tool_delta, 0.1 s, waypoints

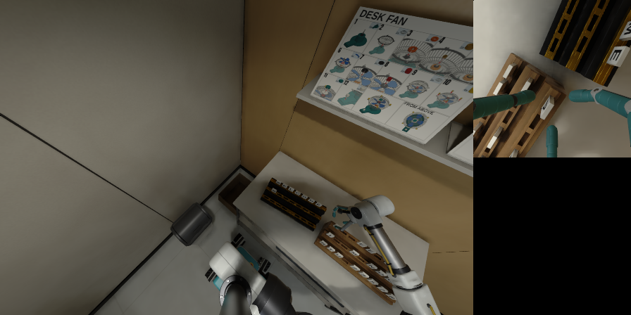R 560 927 190, 0 100 0, 63 0 78, 50, tips 0 -31 200, 27 16 199, -27 16 200. Base. Camera 1127, 0 83 56, 100 1 0

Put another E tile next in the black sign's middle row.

R397502499500500499499t500500499i500500500m500500500 B500500500
